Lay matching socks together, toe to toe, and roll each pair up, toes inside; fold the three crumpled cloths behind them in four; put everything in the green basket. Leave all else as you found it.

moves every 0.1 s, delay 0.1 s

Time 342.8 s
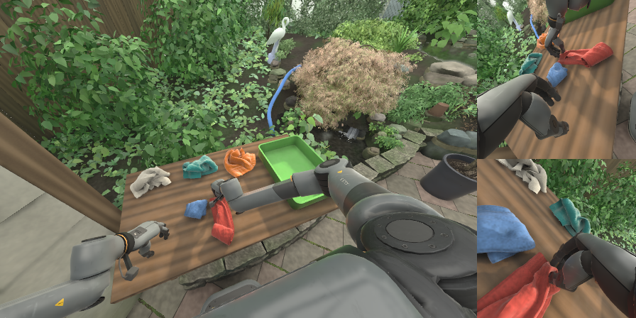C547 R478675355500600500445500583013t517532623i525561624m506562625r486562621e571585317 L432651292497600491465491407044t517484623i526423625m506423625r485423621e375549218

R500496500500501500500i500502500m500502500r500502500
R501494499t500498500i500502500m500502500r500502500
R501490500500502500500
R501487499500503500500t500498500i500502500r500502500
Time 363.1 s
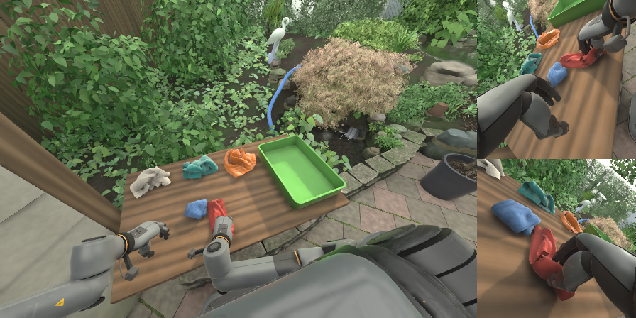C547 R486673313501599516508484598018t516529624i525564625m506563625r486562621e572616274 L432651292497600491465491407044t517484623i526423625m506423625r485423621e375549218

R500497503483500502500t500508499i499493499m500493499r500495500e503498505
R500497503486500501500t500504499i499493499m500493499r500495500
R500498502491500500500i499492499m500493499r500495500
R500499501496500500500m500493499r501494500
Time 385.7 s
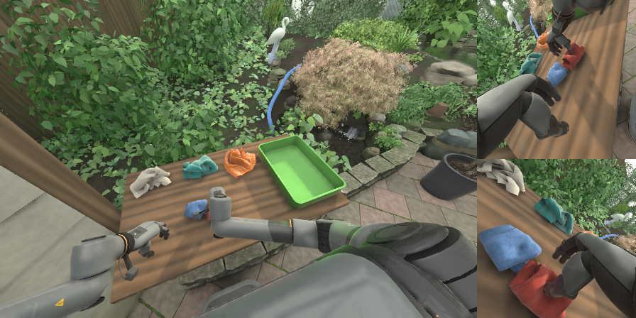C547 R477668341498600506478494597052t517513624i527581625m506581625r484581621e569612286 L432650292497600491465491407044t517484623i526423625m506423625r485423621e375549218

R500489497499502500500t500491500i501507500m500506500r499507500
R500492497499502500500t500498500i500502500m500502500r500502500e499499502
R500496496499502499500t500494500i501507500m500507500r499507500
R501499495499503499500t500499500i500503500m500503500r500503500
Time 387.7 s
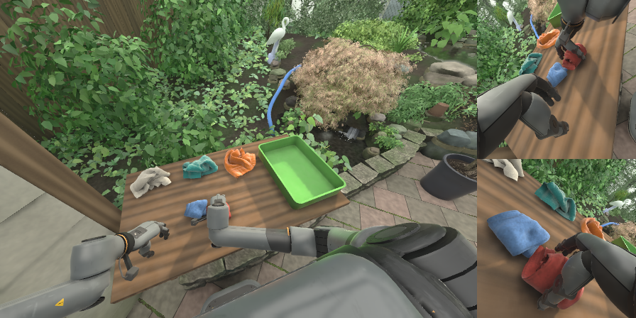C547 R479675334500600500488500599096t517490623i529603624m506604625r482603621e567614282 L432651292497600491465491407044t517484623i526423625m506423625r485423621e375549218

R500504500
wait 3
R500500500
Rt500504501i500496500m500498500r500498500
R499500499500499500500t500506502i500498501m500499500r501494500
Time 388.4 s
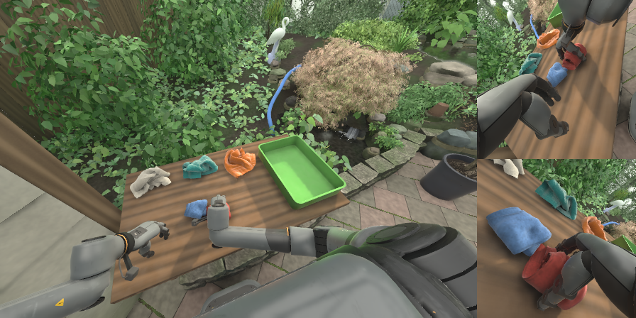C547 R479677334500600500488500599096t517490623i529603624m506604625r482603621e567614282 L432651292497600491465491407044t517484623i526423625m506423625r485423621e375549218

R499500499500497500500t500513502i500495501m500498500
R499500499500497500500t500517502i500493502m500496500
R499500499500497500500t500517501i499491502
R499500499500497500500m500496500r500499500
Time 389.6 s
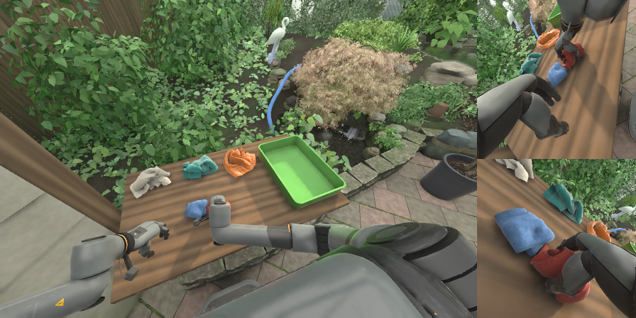C547 R478677335501600498478502598047t517522623i527582625m506588625r484587621e568613284 L432651292497600491465491407044t517484623i526423625m506423625r485423621e375549218

R500499502499498500500t501509498i499491499m500491499r501491500
R500500503498499500500t501509499i499492499m500492500r501492500
R500500503498499499500t500507499i500494499m500493500r501493500
R499499503498498499500t500503500r500494500
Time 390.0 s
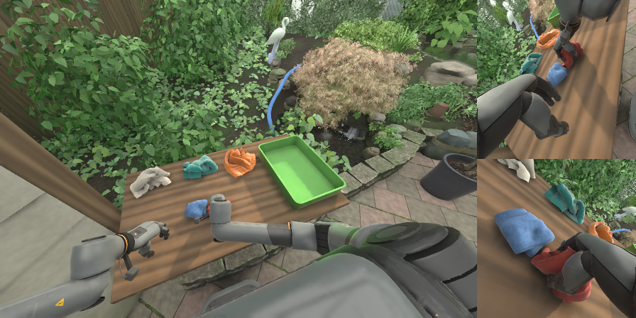C547 R478677336501600496476504597028t518531622i526572624m506578624r485576621e568613285 L432651292497600491465491407044t517484623i526423625m506423625r485423621e375549218

R499499503497498499500i500498500r500495500
R500499502497499500500t499498500i500499500m500498500r500498500
R500499502498499500500t499491502i500501501m500499501
Rt499491502m500497501r500501500
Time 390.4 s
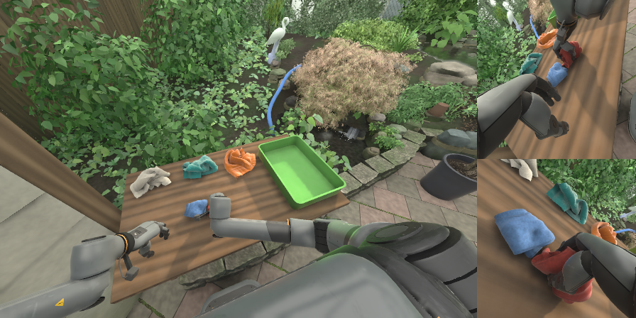C547 R477676337502600492474508596026t518530622i526570624m506574624r485571621e568612287 L432651292497600491465491407044t517484623i526423625m506423625r485423621e375549218

R500500501499499499500t499491502i500501501
hold
Rt500497500
Rt501500500
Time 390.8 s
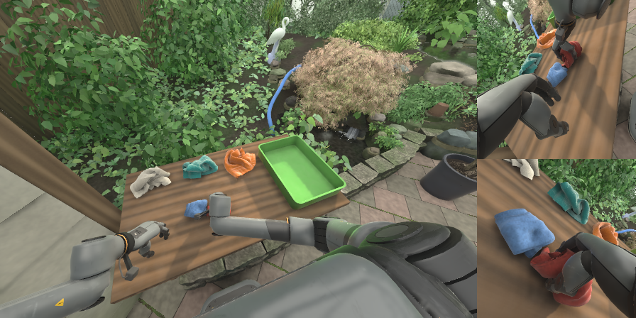C547 R477676337503600491473510596036t516520624i526572625m506572625r485572621e567612288 L432651292497600491465491407044t517484623i526423625m506423625r485423621e375549218

R500499500t500502500
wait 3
Rt500503499i500498499m500499499r500496499
R500500501t501509498i500495499m500497499r501493499
Rt501515497i499492499m500496499
R499500501t501516496i499491498m500495499
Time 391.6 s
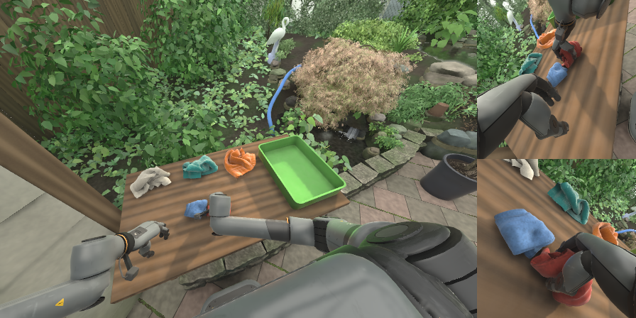C547 R477676337503600491473510596030t517524623i526570624m506571624r485569621e567612288 L432651292497600491465491407044t517484623i526423625m506423625r485423621e375549218

R499498501499500500500
R500496500t501509497i500494498m500496499r500498500
R501494500498501500500t501507498
R502493500498501499500t501506499i500496500r500498500
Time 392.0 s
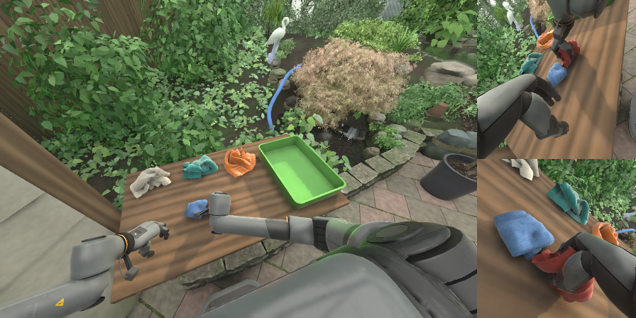C547 R477675338503599490473510596014t517535621i525564623m506568624r486565621e567612288 L432651292497600491465491407044t517484623i526423625m506423625r485423621e375549218

R503490500497500499500t501505500
R503488500497500499500t501504500i500497500r500498500
R503487501497500499500t500502500m500497500r500497500
R504487501497500499500t500501500i500498500
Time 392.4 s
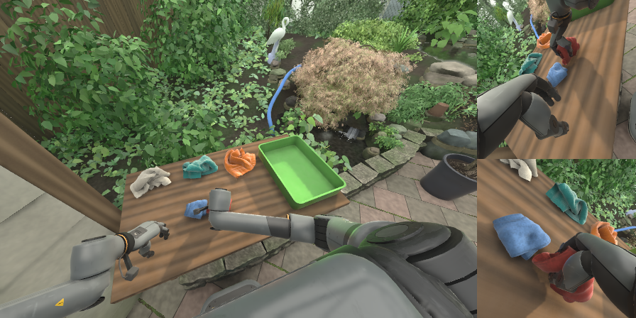C547 R478671337504599486474515595014t517535622i525564624m506567624r486563621e568611289 L432651292497600491465491407044t517484623i526423625m506423625r485423621e375549218

R508485502497500499500t500499500i500499500m500498500e507495506
R512482503497500499500m500499500r500498500e510494507
R517479505497500499500t500499500e514493505
R522477506496500499500i500499500
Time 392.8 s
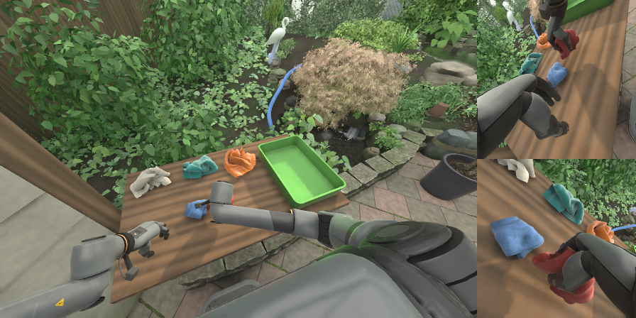C547 R482665338505598482474519595017t517532623i525564624m506566624r486561621e571609291 L432651292497600491465491407044t517484623i526423625m506423625r485423621e375549218

R524476507496500499500
R524477507497500499500t500500501
R521481506498500499500i500499500
R516485505498500499500i500500499
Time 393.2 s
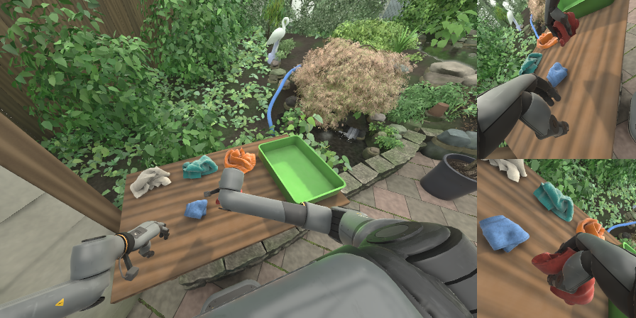C547 R491655341506597477475524594018t517530623i525564625m506566624r486560621e578606292 L432651292497600491465491407044t517484623i526423625m506423625r485423621e375549218

R509491503i500499500r500499500
Rt500502499m500499500
hold
hold
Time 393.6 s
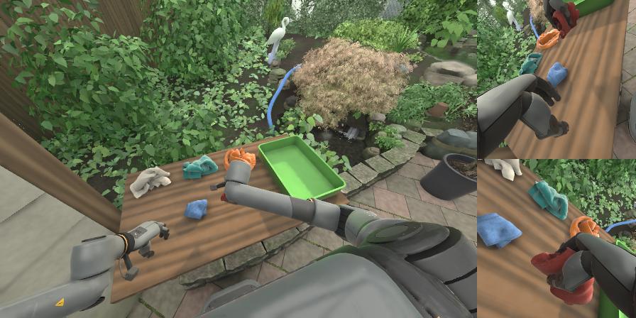C547 R496650342507597475475526593019t517529624i525564625m506565624r486559621e582604292 L432651292497600491465491407044t517484623i526423625m506423625r485423621e375549218

hold
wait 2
R510497503t500501500
R521494507
R530492510499499500500
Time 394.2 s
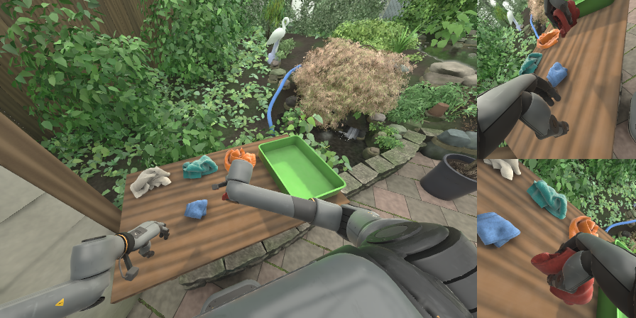C547 R499650343507597475475526593019t517529623i525564625m506565624r486559621e583604292 L432651292497600491465491407044t517484623i526423625m506423625r485423621e375549218

R536491512
R541490513e529482495
R543489514
R545490515499500499500
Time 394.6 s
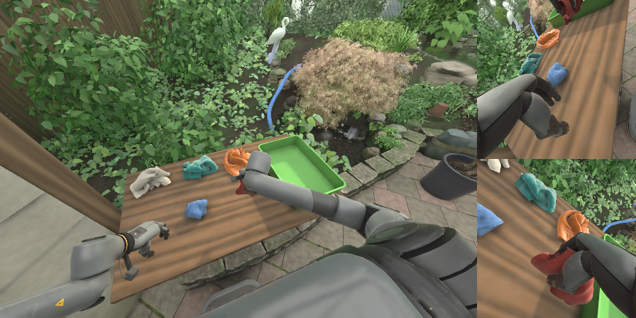C547 R515646348507596475474526593019t517529624i525564625m506565624r486559621e594598290 L432651292497600491465491407044t517484623i526423625m506423625r485423621e375549218

R546491515
R545493514
R544495514500499500500
R543498513
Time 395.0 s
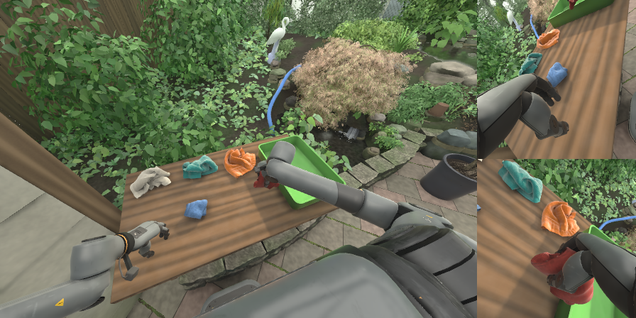C547 R535642354507596474474527593019t517529624i525564625m506565624r486559621e605590285 L432651292497600491465491407044t517484623i526423625m506423625r485423621e375549218

R542500513499499499500
R543501513
R545501514499499499500
R546501514
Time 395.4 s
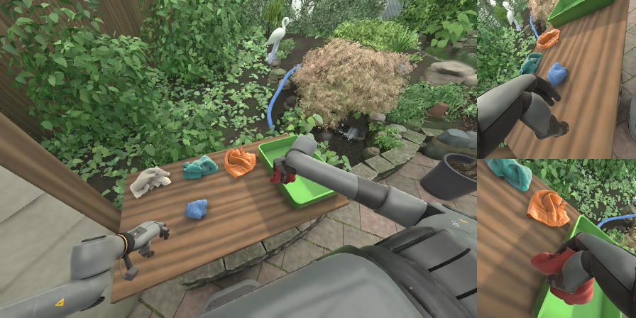C547 R554642360508596473472528592019t517529624i525564625m506565624r486559621e612582281 L432651292497600491465491407044t517484623i526423625m506423625r485423621e375549218

R546501514499499500500
R546501514
R545501514500499499500
R543502513500498499500
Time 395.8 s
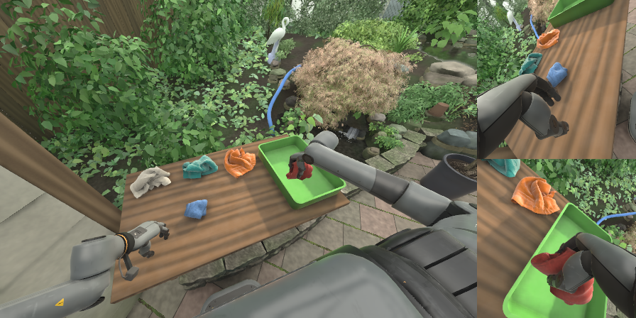C547 R574642366509596472471530591019t517529624i525564625m506565624r486559621e617576278 L432651292497600491465491407044t517484623i526423625m506423625r485423621e375549218

R542502512
R540502511499499500500
R537502510
R532502509
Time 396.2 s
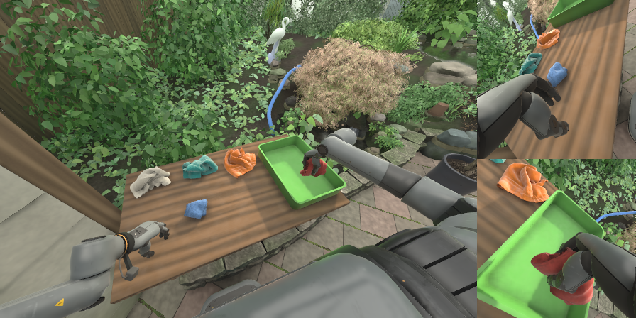C547 R592643371510595471469531590019t517529624i525564625m506565624r486559621e618573278 L432651292497600491465491407044t517484623i526423625m506423625r485423621e375549218

R529503508500500499500
R525504507
R523507505
R522511504
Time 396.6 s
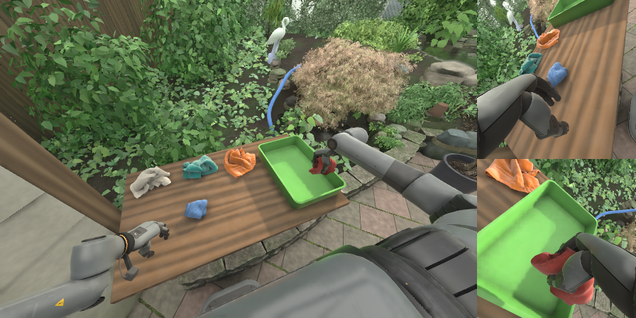C547 R604645374510595471469531590019t517529624i525564625m506565624r486559621e617573280 L432651292497600491465491407044t517484623i526423625m506423625r485423621e375549218

R521514505
R519516504
R516517503
R513517502
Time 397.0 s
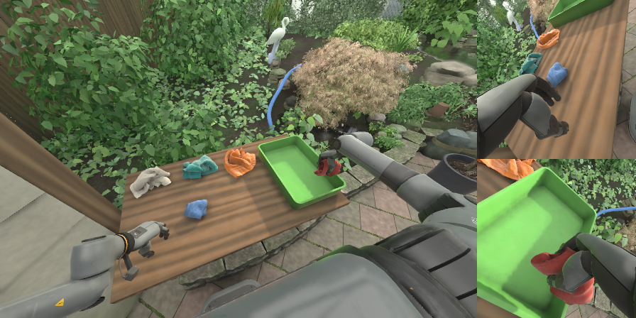C547 R613652376510595471469531590019t517529624i525564625m506565624r486559621e615576283 L432651292497600491465491407044t517484623i526423625m506423625r485423621e375549218

R509516500
R505515498
R502514498
R502514497
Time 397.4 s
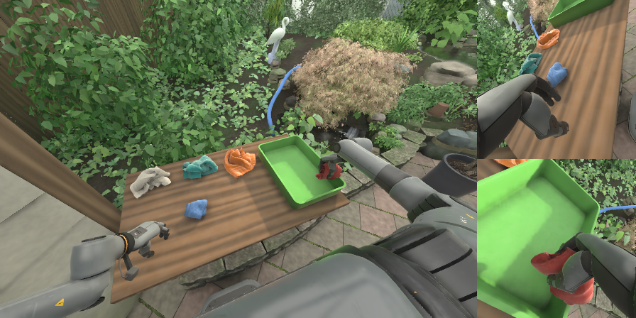C547 R616659376510595471469531590019t517529624i525564625m506565624r486559621e613579284 L432651292497600491465491407044t517484623i526423625m506423625r485423621e375549218

R502515497499500499500
R502515497
R501513497499500500500
R501511496499500500500
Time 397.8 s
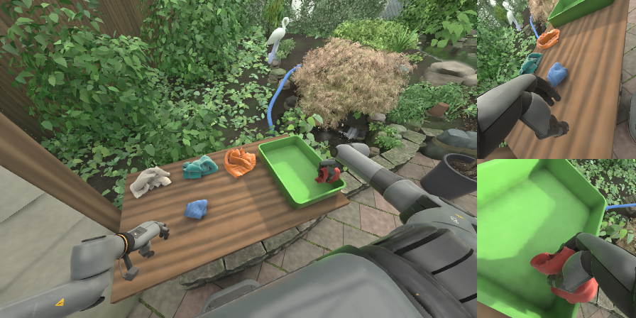C547 R617665375511595469469532589019t517529624i525564625m506565624r486559621e611582285 L432651292497600491465491407044t517484623i526423625m506423625r485423621e375549218

R501510496498500499500
R502509495
R502507495
R503506494499500500500
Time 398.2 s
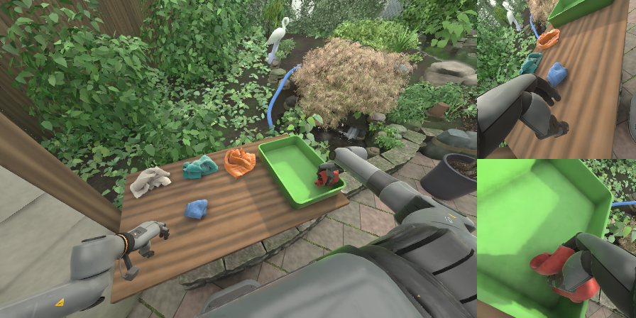C547 R618669373512594467470535589019t517529624i525564625m506565624r486559621e609583286 L432651292497600491465491407044t517484623i526423625m506423625r485423621e375549218

R503505494498500500500
R502505493
R502504494499500499500
R502504495
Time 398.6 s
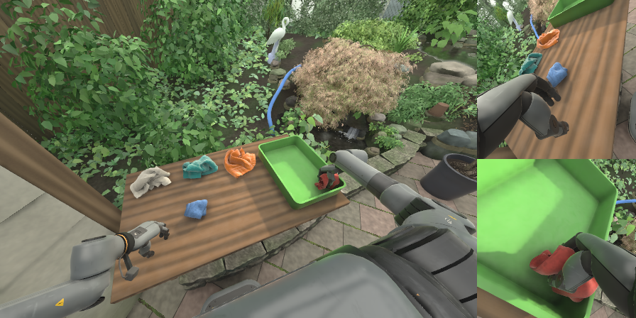C547 R619672370512593466470536588019t517529624i525564625m506565624r486559621e609584285 L432651292497600491465491407044t517484623i526423625m506423625r485423621e375549218

R501503496499500500500
hold
hold
hold
R501500499499500500500
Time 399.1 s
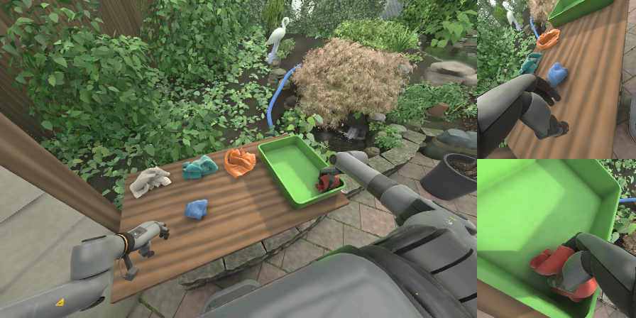C547 R619673369512593465470537588019t517529624i525564625m506565624r486559621e609584284 L432651292497600491465491407044t517484623i526423625m506423625r485423621e375549218

R501501497498500499500t500501500i500500499r500502500
R501502497498500499500t500499500i500501500r500505500
R501502498t500497500i500503500m500502500r499508500
Rt500495500i500505500m500504500r499508500
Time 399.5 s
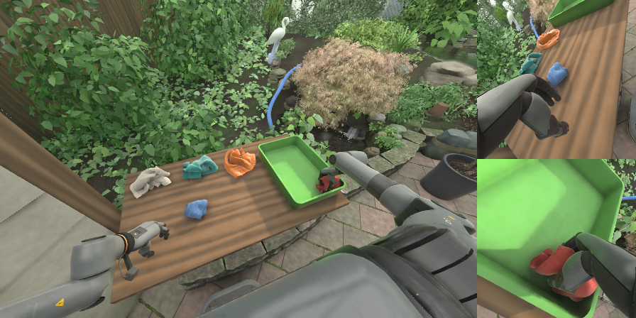C547 R620673368513592462470540587020t517528624i525565625m506565624r486562621e609584285 L432651292497600491465491407044t517484623i526423625m506423625r485423621e375549218

R499500501501500500500t500497500r500504500
R499500503503500501500t500493500i501506500m500506500r499506500
R499499504505500502500t500497500i500502500m500502500r500503500
R498499504506500502500t500493500i501506500m500506500r499508500
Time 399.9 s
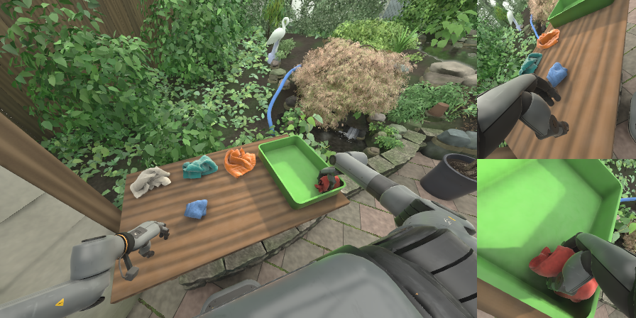C547 R620674368512593465470537588032t517523624i526571625m506571624r485570621e609585284 L432651292497600491465491407044t517484623i526423625m506423625r485423621e375549218

R498499505506500502500t500499500i500501500m500501500r500502500
R498500505505500502500t500494500i501506500m500507500r499507500
R499500504504500502500t500499500i500501500m500502500r500502500
R499500504503500501500t500493500i501507500m500507500r499507500e501498499
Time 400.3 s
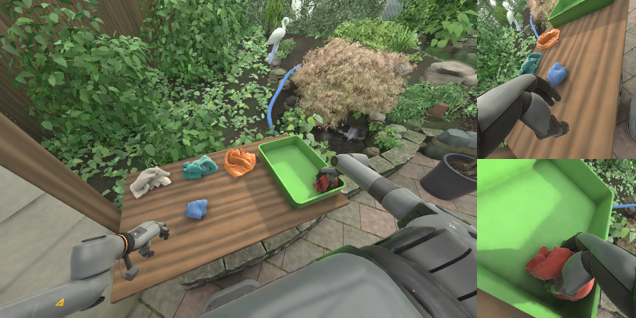C547 R619674371509596473469529590041t517518624i526575625m506576625r485576621e610585282 L432651292497600491465491407044t517484623i526423625m506423625r485423621e375549218

R499499503502500500500t500499500i500502500m500501500r500501500
R499499503502500500500t500493500i501507500m500506500r499506500
R499500503501500501500t500499500i500501500m500501500r500501500
R499500503501500501500t500493500i501506500m500507500r499507500
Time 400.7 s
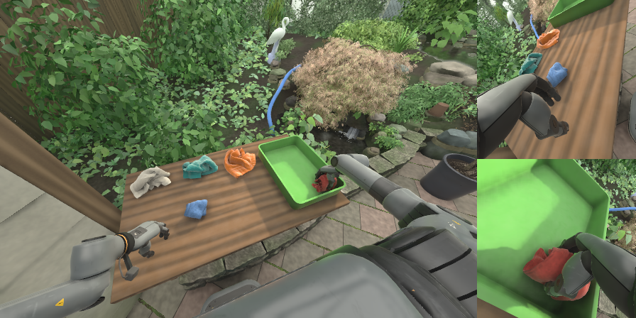C547 R618674372509597476468526591051t517513624i527581625m506580625r484580621e610585282 L432651292497600491465491407044t517484623i526423625m506423625r485423621e375549218

R499499503t500498500i500501500m500502500r500502500
R499500502t500493500i501507500m500507500r499507500
R499499501501500500500t500498500i500502500m500502500r500502500
R499497500t500493500i501507500m500507500r499507500
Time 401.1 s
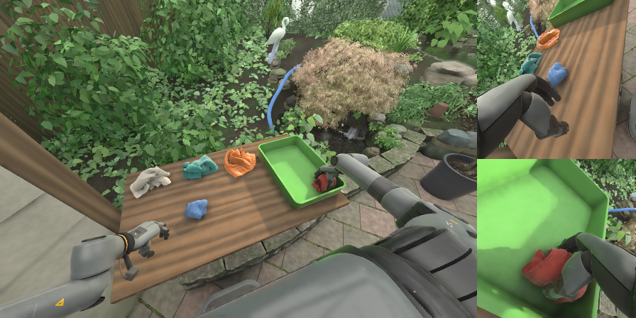C547 R618674373508597477468525592061t517508624i527585625m506586625r484586621e610585283 L432651292497600491465491407044t517484623i526423625m506423625r485423621e375549218

R500494500t500497500i500502500m500502500r500502500
R500490500t500494500i501506500m500506500r499506500
R500486499t500497500i500503500m500503500r500503500
R500484499t500496500i500504500m500505500r500504500
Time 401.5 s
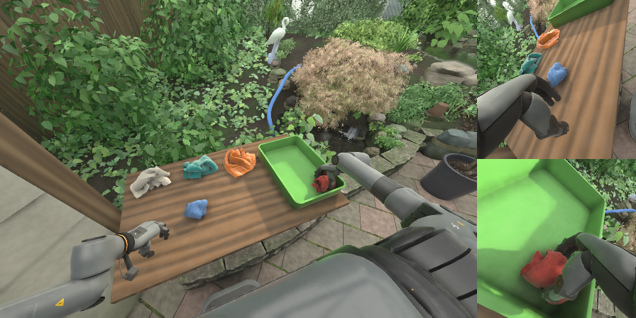C547 R618670374508597478468524592071t516503624i528591625m506591625r483591621e611584282 L432651292497600491465491407044t517484623i526423625m506423625r485423621e375549218

R500484500
R500483500i500502500m500502500
R500481500501500501500r500501500
R500479500502500501500
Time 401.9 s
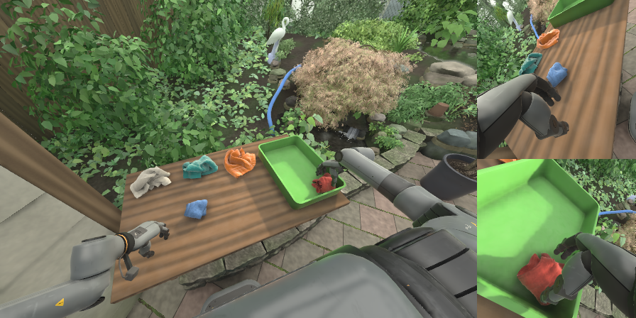C547 R618663373508597478468524592077t516500624i528593625m506594625r483594621e614581280 L432651292497600491465491407044t517484623i526423625m506423625r485423621e375549218

R500478500503500501500
R500479500503500501500
R498481500503500502500
R491482499503500502500
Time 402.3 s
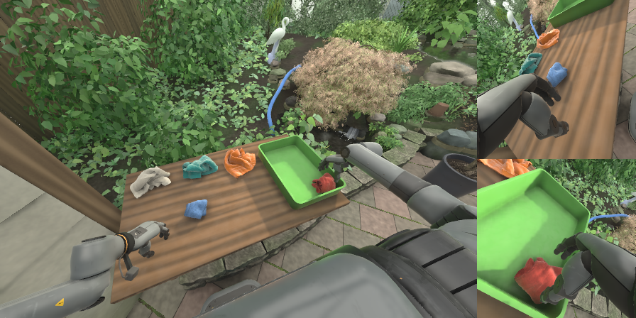C547 R618654374507598482468519593078t516500624i528594625m506594625r483594621e617576276 L432651292497600491465491407044t517484623i526423625m506423625r485423621e375549218

R483483498503500501500t501499500
R471484496503500501500
R460485494503500501500
R454486492503500501500
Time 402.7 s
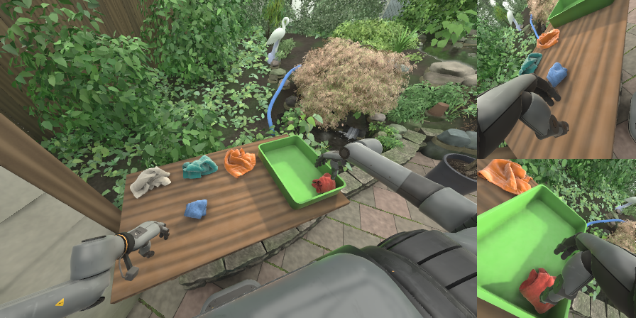C547 R608646373505599487468514594078t517499624i528594625m506594625r483594621e620573271 L432651292497600491465491407044t517484623i526423625m506423625r485423621e375549218

R454487492503500501500i500501500m500501500r500501500
R460490494502500502500
R469493495502500502500e500501498
R483496497
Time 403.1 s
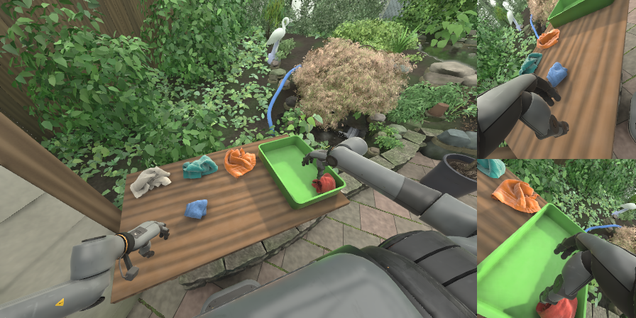C547 R590641370503600491468509594079t517499624i528595625m506595625r483595621e621573268 L432651292497600491465491407044t517484623i526423625m506423625r485423621e375549218

hold
R500500500
hold
R498500500t500499500i500501500m500501500r500501500 L499500500
R488500497 L494499503501499500500
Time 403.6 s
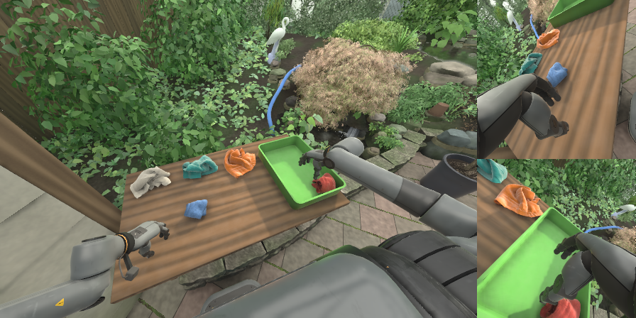C547 R587641370503600492468508594079t517499624i528595625m506595625r483595621e621573267 L432651292497600491465491407044t517484623i526423625m506423625r485423621e375549218

R477500494501500500500t500498500i500502500m500502500r500502500 L488497507501498500500t500499500i500501500m500501500r500501500
R466499491502501500500 L482495509502497499500
R459499489503501501500t500498500i500502500m500502500r500502500 L478494511502497499500
R453500488503501501500 L475494513502496499500
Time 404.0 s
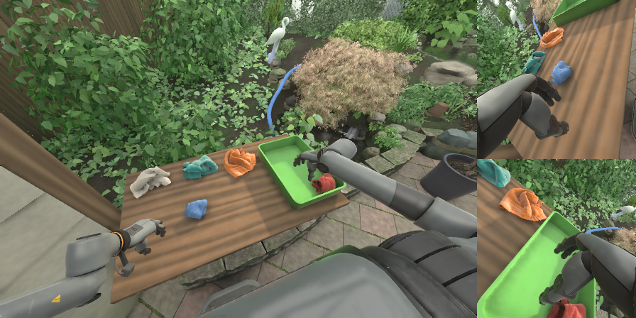C547 R578641367502600493468507595083t517497624i528597625m506597625r483596621e620576266 L427649294498600493467493406043t517483623i526424625m506423625r485423621e375548217

R450500487503502501500t500498500i500502500m500502500r500502500 L475493515503496499500i500501500r500501500
R448500487503502501500 L476494517503495499500t500499500m500501500
R448500487502501501500t500498500i500502500m500502500r500502500 L477495518503495499500t499500500
R449500487502501501500i500501500 L481496519503496500500t500496500i500503500m500502500
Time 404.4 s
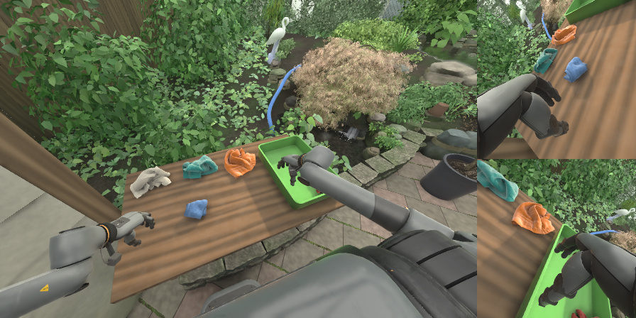C547 R556641362501600498471502596087t517495624i528599625m506598625r483598621e615586266 L416647301500600497473497404042t517483623i526424625m506424625r485424621e375545216

R452500488t500499500i500501500m500502500r500502500 L485497520502497500500t500499500i500501500m500501500e499499509
R455501489500501501500 L488499522502497500500e499502513
R457502489500501500500t500499500i500501500m500502500r500502500 L491501524502497500500i500499500
R456503489500501500500m500501500 L492502525502497500500
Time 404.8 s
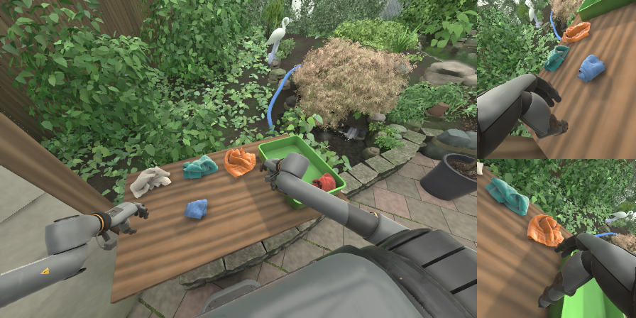C547 R535640357500600500472500596091t517493624i528600625m506600625r483600621e606596271 L409646310500600500478500402039t517481623i526426625m506425625r485424621e375545220

R455504489500501500500t500499500i500501500m500501500 L491503527502497500500
R455506488500502500500t500499500m500501500 L490504528502497499500
R455508488t500498500i500501500r500501500 L489504529503497499500
R455509489500501501500m500501500 L489505529503497500500
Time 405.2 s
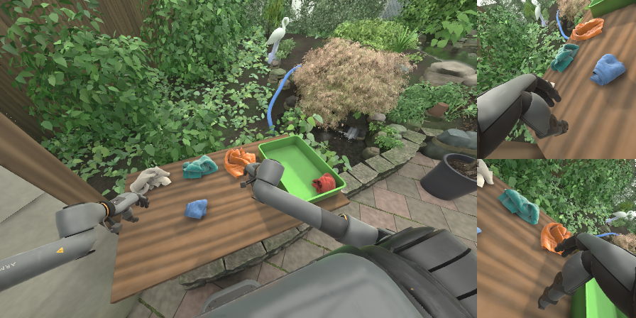C547 R515642352501600500475500597093t517492623i529602625m506602625r483601621e594605276 L406647322501600503483503402040t517481623i526425625m506425625r485424621e375549227

R455510489500501501500i500501500m500502500r500502500e468513511 L490505528
R456510489500501500500 L491505527502498500500
R457511489500501500500t500499500i500501500 L491505526502497500500
R458512489 L491505523
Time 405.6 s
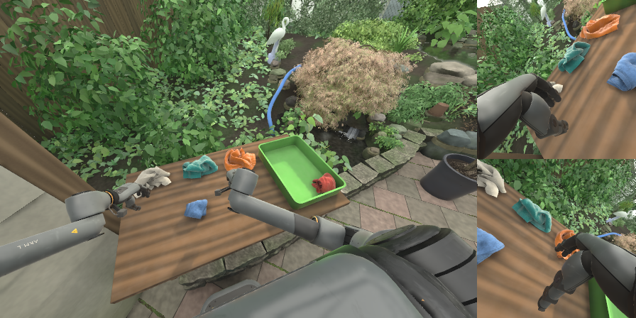C547 R496647348500600500476500597096t517491623i529603625m506603625r482603621e580611280 L401649334501600506486506401040t517481623i526425625m506425625r485424621e377554235

R460512490500501500500i500501500m500501500r500501500 L492503521502498500500
R462512491 L494503518
R464513491t500499500i500502500m500502500r500502500 L495503514501499500500
R467513491500501501500e474501504 L497501509
